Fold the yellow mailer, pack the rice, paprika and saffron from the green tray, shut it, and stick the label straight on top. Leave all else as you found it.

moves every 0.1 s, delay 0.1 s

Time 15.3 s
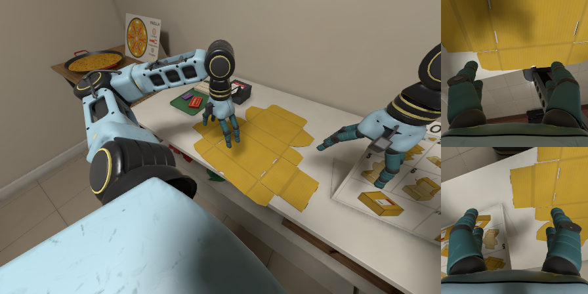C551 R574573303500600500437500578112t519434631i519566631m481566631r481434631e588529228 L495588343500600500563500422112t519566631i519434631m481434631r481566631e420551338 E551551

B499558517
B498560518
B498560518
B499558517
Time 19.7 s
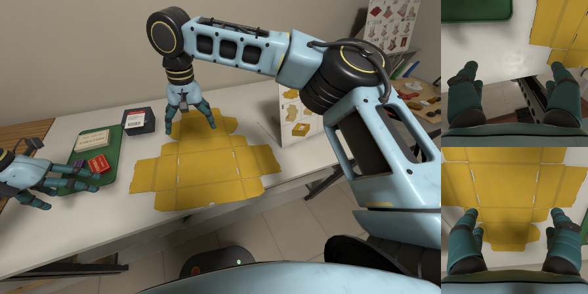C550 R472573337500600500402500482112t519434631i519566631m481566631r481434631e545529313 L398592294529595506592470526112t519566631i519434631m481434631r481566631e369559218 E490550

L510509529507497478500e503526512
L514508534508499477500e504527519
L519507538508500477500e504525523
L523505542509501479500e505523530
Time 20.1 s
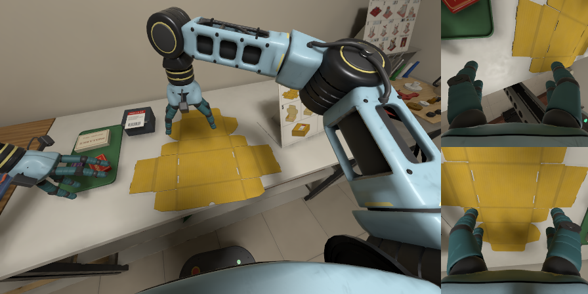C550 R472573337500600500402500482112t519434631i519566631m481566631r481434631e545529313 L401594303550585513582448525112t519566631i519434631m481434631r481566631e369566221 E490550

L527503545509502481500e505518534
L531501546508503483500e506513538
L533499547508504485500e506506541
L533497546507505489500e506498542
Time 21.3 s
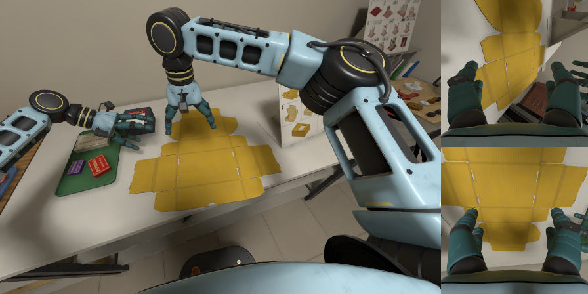C550 R472573336500600500402500482112t519434631i519566631m481566631r481434631e545528313 L426591345574564519565424501112t519566631i519434631m481434631r481566631e376564258 E490550

L501492517504499506500e505482513
L499493512503499505500e504486510
L499494508e504491508
L500496504e502494503
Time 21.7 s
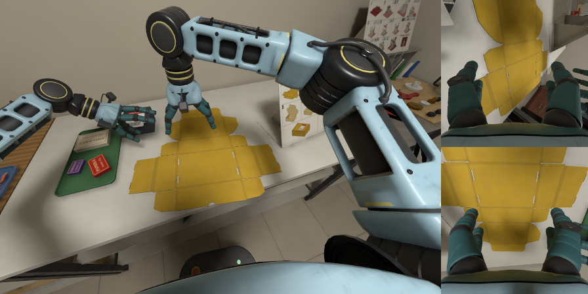C550 R472573336500600500402500482112t519434631i519566631m481566631r481434631e545528313 L426589351570568522570428499112t519566631i519434631m481434631r481566631e378557263 E490550

L501498501501500501500e501497501
Le501501501
hold
hold
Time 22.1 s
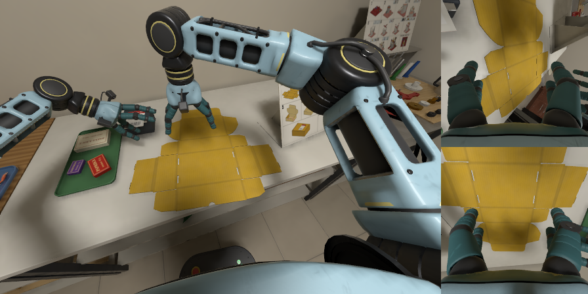C550 R472573336500600500402500482112t519434631i519566631m481566631r481434631e545528313 L426588352569568522571429498112t519566631i519434631m481434631r481566631e378556263 E490550

hold
R505519510t500501500i500499500m500499500r500501500 L502518498500499500500t500492500i500508500m500508500r500492500
R508539520501501500500t500507502i500490503m500490503r500510503 L503534498t500488500i500512500m500512500r500488500
R510554528502501500500t500503500i500497500m500497500r500503500 L502533498t500488500i500512500m500512500r500488500
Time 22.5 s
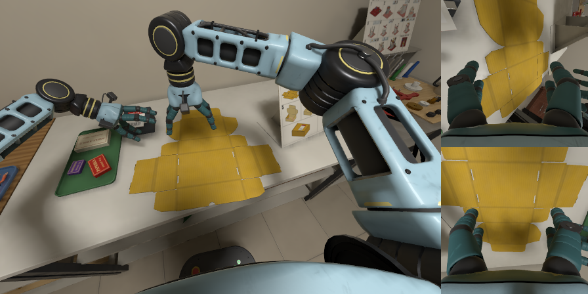C550 R473576338500600500402500482112t519435631i519565631m481565631r481435631e545529313 L426592352569569523571429499108t519562631i519437631m481437631r481563631e378556264 E490550

R510559530503502501500t500507502i500489503m500489503r500511503 L502519499t500489500i500511500m500511500r500489500
R511559530t500498499i500503499m500503499r500497499e501527506 Lt500489500i500511500m500511500r500489500
R511556528503502501500t500498499 Lt500489500i500511500m500511500r500489500
R508539519i500505498m500505498r500495498 Lt500489500i500511500m500511500r500489500
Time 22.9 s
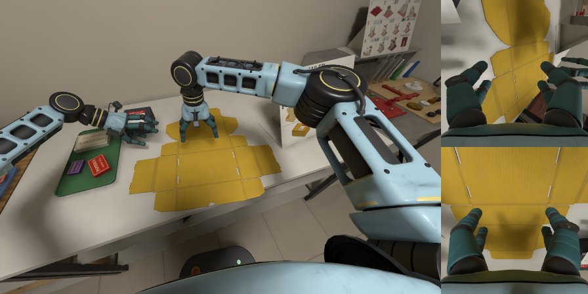C550 R476598350500600502401500485106t519438632i519561633m481561633r481440633e546541315 L426598352569568523571429499076t519545631i519453631m481453631r481547631e378560263 E490550

R505521510 Lt500489500i500511500m500511500r500489500
Lt500489500i500511500m500511500r500489500
Lt500488500i500511500m500511500r500489500
Lt500488500i500512500m500512500r500488500
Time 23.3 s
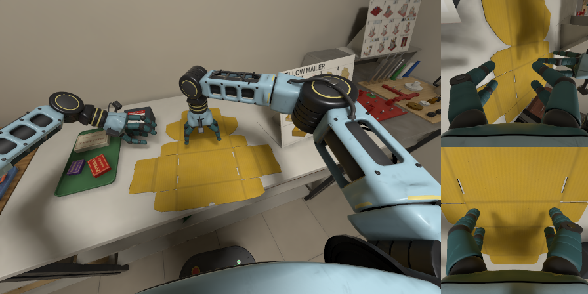C550 R477603352500600503401500485109t519437631i519563631m481563631r481437631e546543316 L426598352569568523571429499054t519534631i519463632m481463632r481537632e378559262 E490550

Lt500488500i500512500m500512500r500488500
Lt500494500i500512500m500512500r500488500
R501499499 Lt500495499i500506499m500506499r500494499
R501498498 L502499499
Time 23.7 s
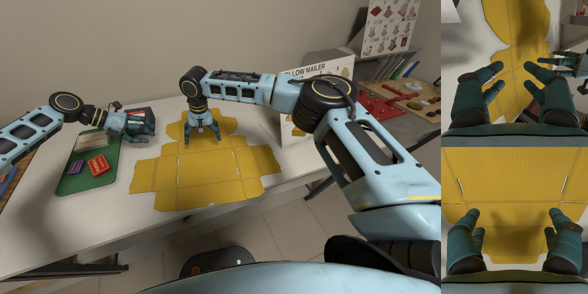C550 R477603352500600504401500485110t519437631i519563631m481563631r481437631e546543316 L426598352569568523571429499028t519522631i519477632m481477632r481523632e378559263 E490550

L502498498t500494499i500506498m500506498r500494498
Lt500501500i500501500m500501500r500499500
R502499499 Lt500497500i500506499m500506499r500494499
Lt500502501i500500501m500500501r500500501
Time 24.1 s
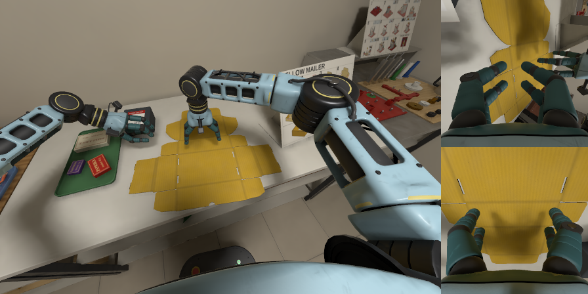C550 R477603352500600504401500485110t519437631i519563631m481563631r481437631e546543316 L427598351569568523571429499022t519519631i519480630m481480630r481520630e378559262 E490550

hold
Lt500502500
R502512499 L502512500501501497500i500499500m500499500r500501500
R503534500 L505534501502501493500
R504547500 L505545501502502491500e508523505
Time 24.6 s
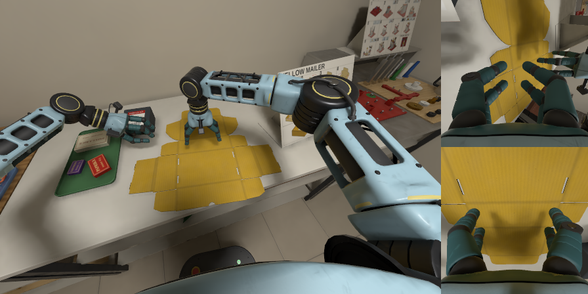C550 R478605352499600503401500485110t519437631i519563631m481563631r481437631e547543316 L427600352570567523569428498023t519520631i519480631m481480631r481520631e378560263 E490550

R504545500 L504537501501501492500e507517503
R503534500 L503520499e505511503
R502524499 L502508498e503506502
R501516498 Le502502502
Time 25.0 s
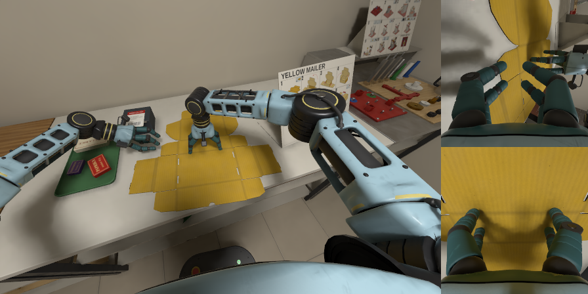C550 R478620352500600503401500485110t519437631i519563631m481563631r481437631e546551316 L428612352576561523563422496024t519520631i519480631m481480631r481520631e380567263 E490550

L501500499
hold
hold
hold
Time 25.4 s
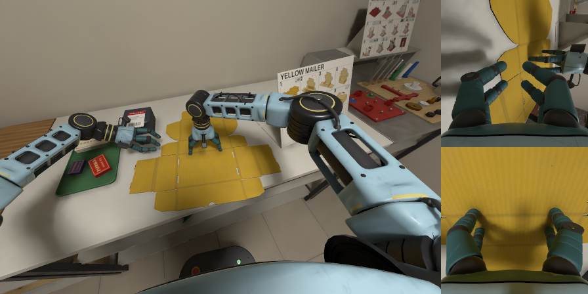C550 R478621353499600503401500485111t518436631i519563631m481563631r481437631e546552317 L428612352576561523563422496024t519520631i519480631m481480631r481520631e380567264 E490550

hold
Rt501502501
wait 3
L502506501
Rr500501500 L504512501
L506515501
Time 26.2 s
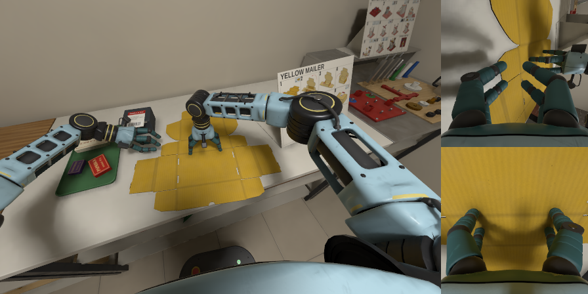C550 R478621353499600503401500485111t519436631i519563631m481563631r481437631e546552317 L428613352576561523563422496024t519520631i519480631m481480631r481520631e380567265 E490550

Rm500500499 L506514501
Rt500503501 L504509501
L503505501
Ri500499501 L505501501500500501500
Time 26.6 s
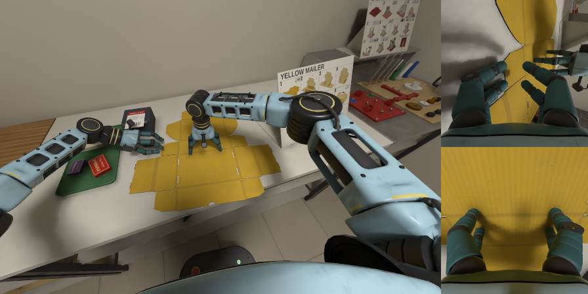C550 R478621353499600503401500485111t518436631i519563631m481563631r481437631e546552317 L430617353576561523563422496024t519520631i519480631m481481631r481520631e381569265 E490550

L509500501500499502500
Rt501503501m500500501 L512500502500499503500m500498501
L512500502m500497501
hold
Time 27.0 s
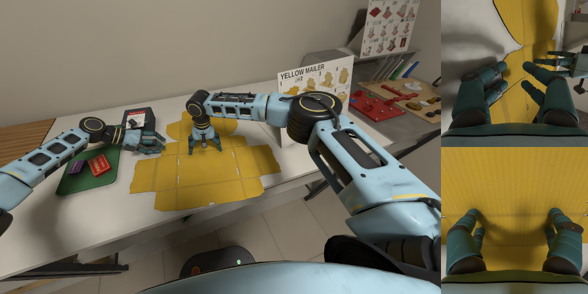C550 R478621353499600503401500485111t518436631i519563631m481563631r481437631e546552317 L431617353574563523565424497024t519520631i519480631m481480630r481520631e382569266 E490550

L510500501500500501500
L510494501500499503500
Rt501504502i500499500 L511486502499499505500
L513480502499498506500m500504501
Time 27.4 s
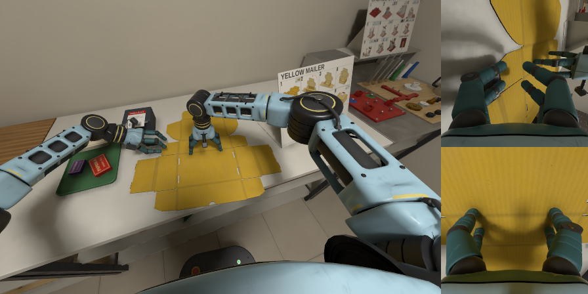C550 R479621353499600503401499485111t519436631i519563631m481563631r481437631e546552317 L433616353572565523568426498024t519520631i519480631m481474631r481520631e382568266 E490550

Rt500505502 L514477503499498507500m500509500
L517478503499498508500m500513499
Rr500502501 L520479504499498509500m500517498
L524482504499498510500m500520497e506482513
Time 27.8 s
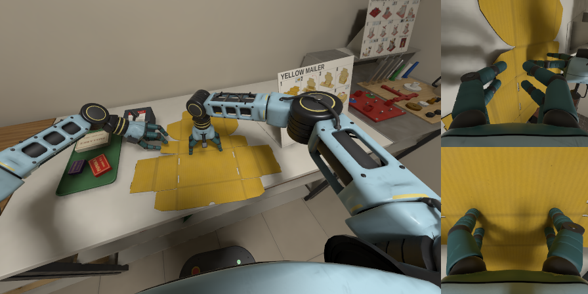C550 R479621353499600503401500486111t519436631i519563631m481563631r481437631e546552317 L436609354564573523575434500024t519520631i519480631m481468633r481520631e381563267 E490550

L525485505499498509500m500522496
Rt500506502 L521491504500499506500m500524495
Rm500501499 L514497502500499502500t500506500i500494500m500519495r500506500
Ri500500501 L500497500500499502500
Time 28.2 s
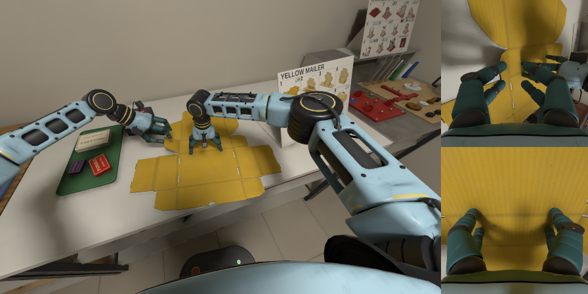C550 R479621354499600503401500486111t519436631i519563631m481563631r481437631e546552317 L441603355555580523582443502024t519520631i519480631m481482630r481520631e383556271 E490550

Rt500506502 L484494498499499503500m500499500
Rt500506502 L471500496500499503500m500494502
L467514495500499502500m500488503
L475530496m500488503
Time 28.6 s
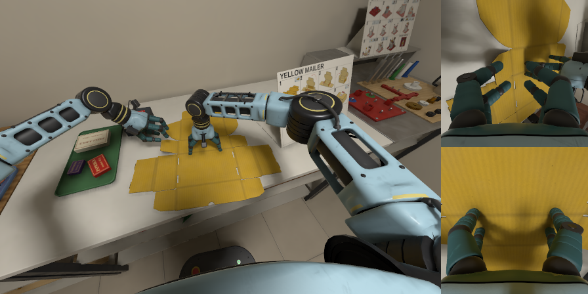C550 R478621353500600503401500486111t519437631i519564631m481564630r481437631e545552317 L435603354552582523584446503035t519526631i519475631m481486629r481525631e381555270 E490550

Ri500498501m500500501 L486538498m500490502
L495530499
hold
Rt500506501m500499500
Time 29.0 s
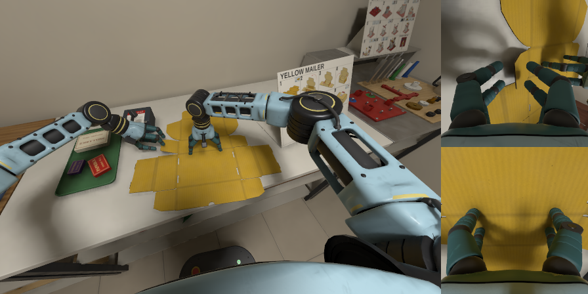C550 R478621353500600503401500486111t519437631i519564631m481564631r481437631e545552317 L430613353552582523584446504036t519526631i519474631m481475631r481526631e380559268 E490550

hold
R500509499
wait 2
Rr500501500
Rt499506502i500497500 L500501501
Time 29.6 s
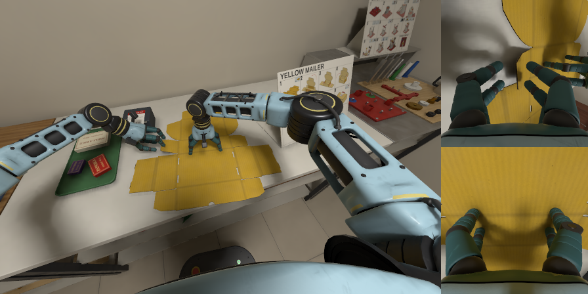C550 R478621353499600503401500486111t519437630i519564631m481563631r481437631e546552317 L430614353552582523584446504036t519526631i519474631m481474631r481526631e380560268 E490550

Ri500497501
Rt499506503
Rm500499501
L500500500
Ri500497501
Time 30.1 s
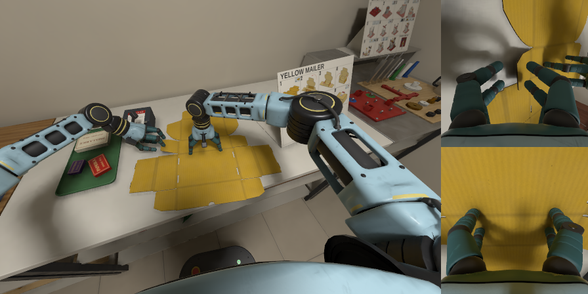C550 R478621353500600503401500486111t519436631i519563631m481563631r481437631e545552317 L430614354552582523584446504036t519526631i519474631m481474631r481526631e381560268 E490550

hold
Rm500499500r500501501 L504502502499501500500
L512504504498502499500
Rt500507502 L517506506494503497500
Rm500499500 L517505507488504496500
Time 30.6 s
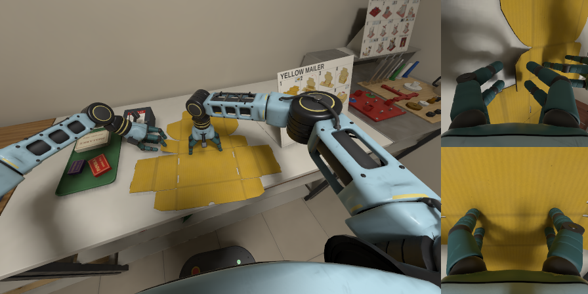C550 R478621353500600503401500486110t519436631i519563631m481563631r481437631e545552317 L432615354553582521584445503036t519526631i519474631m481474631r481526631e382560269 E490550

L515504507483505496500
L514502508481506497500
Ri500497502 L514500506483506496500t500495500i500505500m500505500r500495500
Rt499507502r500501500 L513498504488504494500
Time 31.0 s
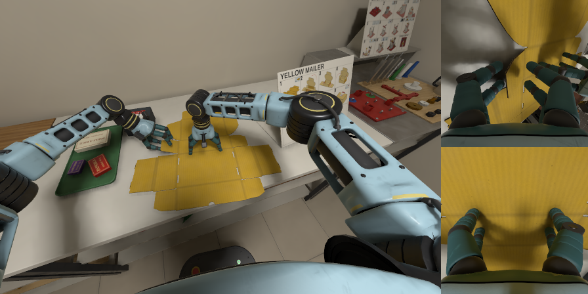C550 R478621353500600503401500486111t519437631i519563631m481563631r481437631e545552317 L437616356557582502581443509035t519526631i519474631m481474631r481526631e391562279 E490550

L512497502494503492500m500505500
Rt499507502 L510496502498501491500t500495500i500505500m500505500r500495500
L508496502500500492500t500495500i500505500m500505500r500495500
Ri500496501 L506497501500500494500m500501500
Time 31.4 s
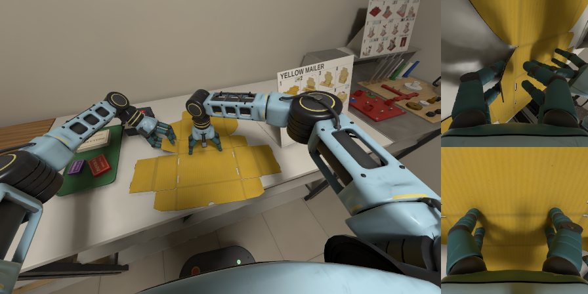C550 R478621353500600503401500486110t519437631i519564631m481563631r481437631e545552317 L441615357565576494576436511023t519520631i519480631m481479631r481520631e399563285 E490550

L504498501t500495500i500505500m500499500r500495500
Rm500498501 L503499501500500501500t500496500i500499500r500495500e502496502
L501501500500500503500t500495500i500499500e501494503
L500502500500500505500t500495500i500499500r500495500
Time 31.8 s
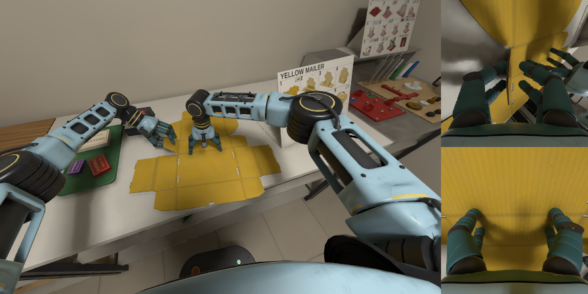C550 R478621353500600503401500486110t519437631i519563631m481563631r481437631e545552317 L442614357567574494574434511016t519514631i519482631m481480631r481514631e400563285 E490550

L500502500499500505500t500495500r500495500
Ri500496502 L500501500499500505500t500495500r500495500
L500502500499500505500t500495500r500495500
Rr500500499 L500502500499500505500t500495500r500495500
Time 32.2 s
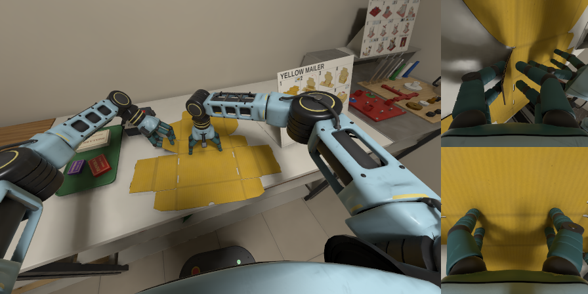C550 R478621353500600503401500486110t518437631i519564631m481563631r481437631e545552317 L442615357562578493578439512011t519508631i519481631m481479631r481509631e400561286 E490550

Ri500495502r500500499 L500501500500500505500t500498500m500501500r500497500
Rr500499500 L500501500500500503500t500496498i500510497m500510497r500493497
Rr500500501 Lt500490494i500522491m500522492r500483490
Rt500508502 Lt500483489i500532483m500532484r500473481
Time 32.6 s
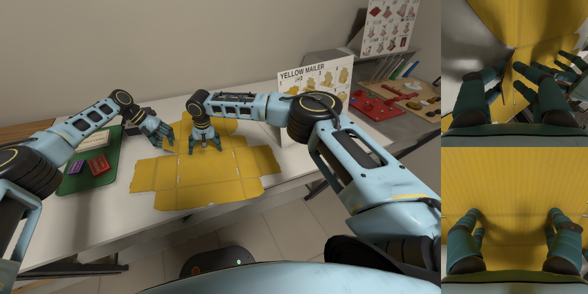C550 R478621353499600503401500486110t518437631i519563631m481563631r481437631e545552317 L442615357559581493581442512003t519504630i519484631m481483630r481504630e400561286 E490550

Ri500495501 L500500500t500483489i500528483m500528484r500476482
Lt500484490i500527484m500526485
Lt500485490
hold
R500506498r500501500
R502493496
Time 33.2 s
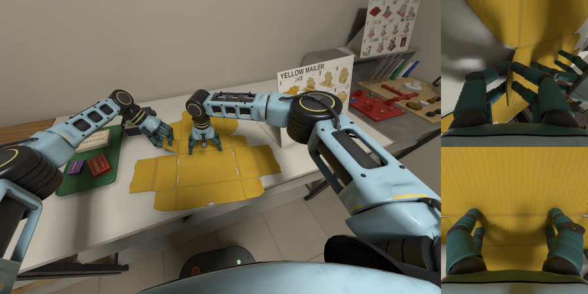C550 R478621353500600503401500486110t519437631i519564631m481563631r481437631e545552317 L442615357559581493581442512000t519501628i519488629m481488629r481500628e400561286 E490550

R505478491t500511501i500490501m500494500r500506500e510486501
R513462482t500512500i500487501m500488500r500512500e524475500
R523454473t500508499i500489500 L501498497501500500500
R540462472t500509499i500490499m500490499r500511499 L501497494508500500500
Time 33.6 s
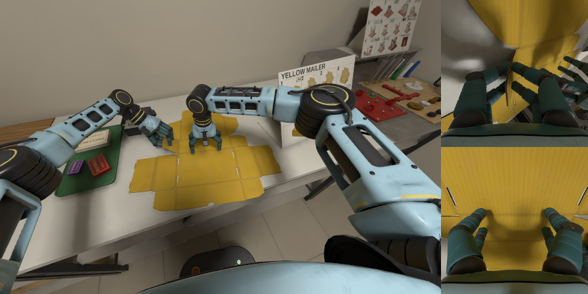C550 R481613349499600504401500485088t519449632i519553632m481555632r481444632e550548316 L442615357559581493581442512000t519501628i519489629m481487629r481500628e400560284 E490550

R555474478t500510499i500490499m500489499r500511499 L501495492516500499500
R565484483t500511500i500490500m500489500r500511500 L500494490521501498500
R569487485t500512500i500489500m500488500r500512500 L500492489523501497500
R570488485499501499500t500512500i500488500m500488500r500513500e563497476 L500493488524502496500
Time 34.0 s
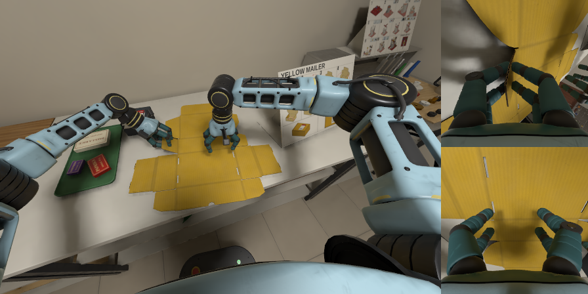C550 R501604341499600505401499485062t519462631i519541631m481542631r481458631e574541312 L442613355560580509580440499000t519501628i519488629m481488629r481501628e389561276 E490550

R570488485t500512500i500488500m500488500r500512500e559495471 L499495489524503496500
R569489485t500505500i500489500m500488500r500512500 L498496489524504495500
R569490487t500504500i500495500m500495500r500505500 L498499490523505493500
R569493495i500495500m500495500r500505500 L498500490523506492500t500487492i500528483r500477485
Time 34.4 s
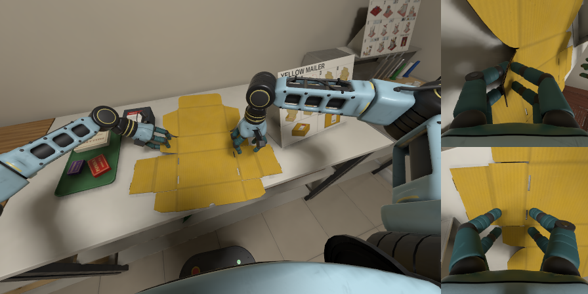C550 R525600337499600505401499486040t519472631i519529631m481529631r481471631e594541301 L441612352565571527576438479000t519500627i519487630m481488629r481501627e380563265 E490550

R566496504t500506499i500493499m500493499r500507499 L497500491523507492500
R549499507t500513496i500480494m500481495r500519495 L497500491523507493500
R529502505t500499500i500499500m500499500r500501500 L497501492523507493500
R512503502t500496501m500503501 L497502492523508493500i500529481
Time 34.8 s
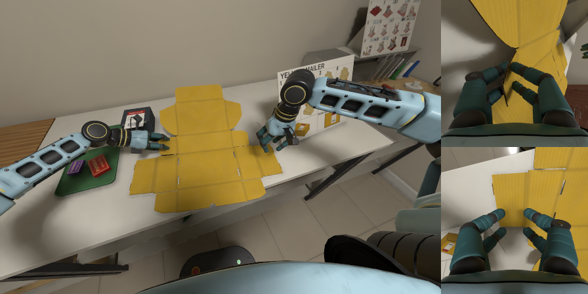C550 R542599338499600504401499486020t519481629i519517629m481518629r481482629e605544291 L441611349573557538568440458000t519500627i519487630m481488629r481501628e376568257 E490550

R504503501 L497502493522510494500
R501503500 L497502494522511495500
R500504499 L498502494522511495500
R500504499 L498503494522511495500e505517495
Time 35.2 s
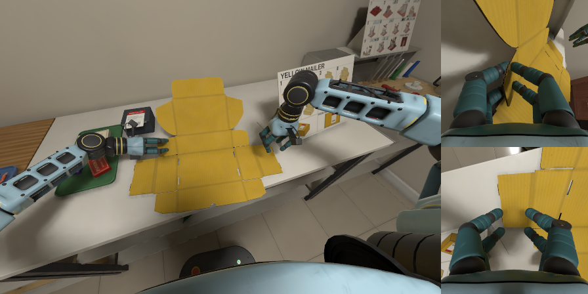C550 R543601339500600504401500486035t519474631i519525631m481525631r481474631e605544291 L440611347581542541558449437000t519500627i519487630m481489629r481502628e376574252 E490550

R500504499 L498503494522512495500
R500504500 L498503495523512496500
R500504500 L498502495522512497500
R500504500 L499502496522513498500e514523504
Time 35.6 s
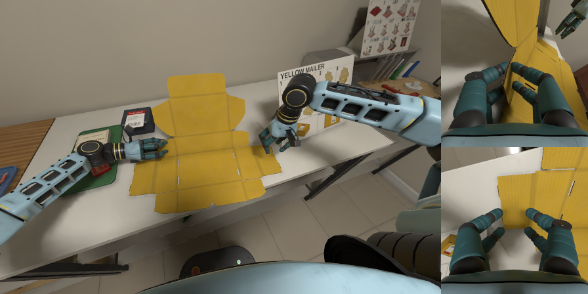C550 R543602339500600504401500486035t519474631i519525631m481526631r481474631e605545291 L439612346588529538547462421000t519500627i519487630m481489629r481502628e377578251 E490550

R500504499 L499502496521513499500
R500504499 L500503496521514500500
R500503499 L500502496521514500500
R500503500 L500502497521514501500t500488493m500524486r500476483
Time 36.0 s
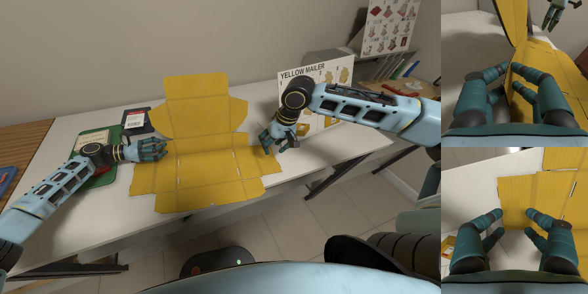C550 R543604339500600504401500486035t519474631i519525631m481526631r481474631e605545291 L439612345593520530533482407000t519500627i519487630m481489629r481502628e381584253 E490550

R500503500 L500501497521514502500
R500504500 L500501497520514503500
R500504499 L501500497520514504500
R500504499 L501500497520514505500
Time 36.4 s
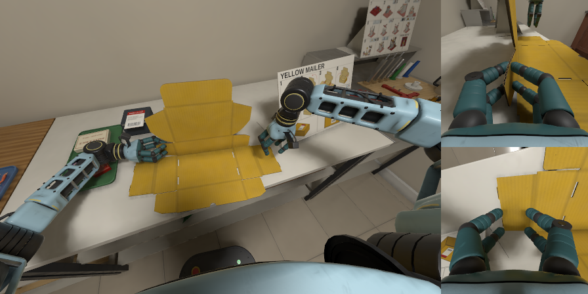C550 R543605339500600504401500486035t519474631i519525631m481526631r481474631e605545292 L439612344597516518518505402000t519500627i519487629m481489629r481502628e386587258 E490550

R500504500 L501500497520514506500
R500504500 L501500498520513506500
R500504500 L501501497519513507500
R500504500 L501501497519512508500
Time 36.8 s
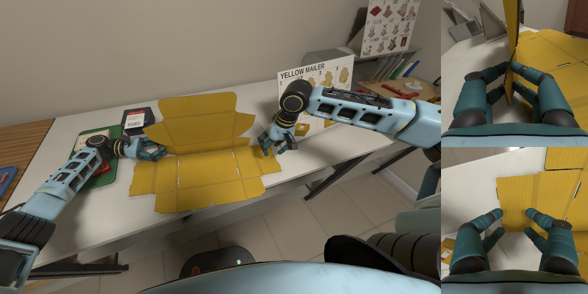C550 R543607339500600504401500486035t519474631i519525631m481526631r481474631e605546292 L439612342598519505499531405000t519500627i519487629m481489629r481502628e390586264 E490550

R500504500 L501501496520511509500t500489494i500530481r500475482
R500504500 L502501496520511510500e499491506
R499504500 L502501496520511511500
R499504500 L502501496520510511500
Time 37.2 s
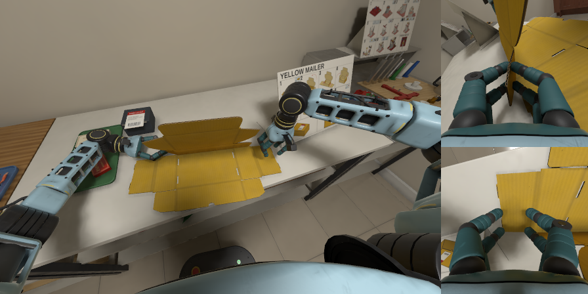C550 R543608340500600504401500486035t519474631i519525631m481526631r481474631e604546292 L440612341596527499485548414000t519501628i519488629m481489629r481502628e390585266 E490550

R500503499 L502500495520510511500
R500503499 L503500494521509511500
R500503499 L503500494521508512500
R500504499 L503500494521507512500
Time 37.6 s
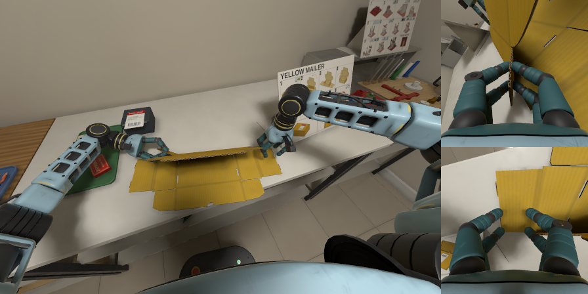C550 R543609340500600504401500486035t519474631i519525631m481526631r481474631e604547292 L441613340592540496469564430000t519501628i519488629m481489629r481502628e389583266 E490550

R500504499 L503500493520506512500i500528483
R500504499 L503501493521506512500
R500504500 L504502492521505511500t499488493i500528482m500522487r500473480
R500503500 L504504491522504511500m500520488r500471478
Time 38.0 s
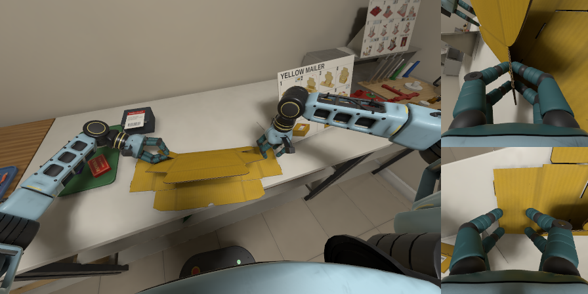C550 R543611340500600504401500486035t519474631i519525631m481526631r481474631e604547292 L441613338586552500455573449000t519500628i519487629m481492628r481505630e385582262 E490550

R500503500 L504505491522503511500
R500503500 L502504493516502508500t500490495m500517490r500470478
R500505500 L502503496510501505500t500492496i500531483m500515491r500468477e494497493
R500508500 Lm500512492r500466475
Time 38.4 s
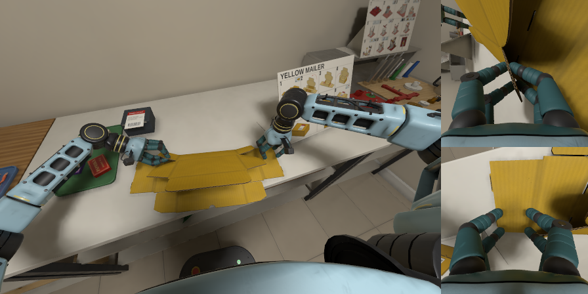C550 R543612340500600504401500486035t519474631i519525631m481526631r481474631e604547293 L442614336581559508447577465000t519498627i519484628m481496626r481509632e381581257 E490550

R500510499e498501502 Lm500512493
R500508499e498499502
Lm500511493r500465474
R500501499 Lt500494497
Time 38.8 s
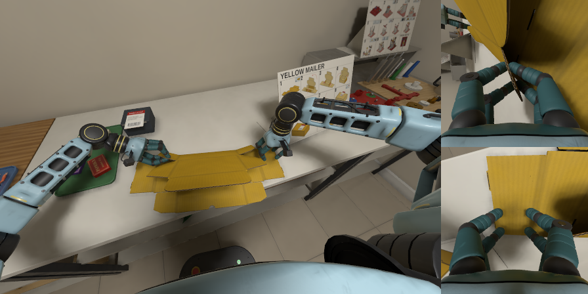C550 R543615340500600504401500486035t519474631i519525631m481526631r481474631e604548293 L442614336580559509447578466000t519498627i519484628m481496626r481509632e381580256 E490550

Lm500511494
Lr500465473
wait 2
Li500532484r500464472
Lm500510494
Lr500464471
R499500499
Lm500510495
Lt499495498
Lr500464470
Lr500463470
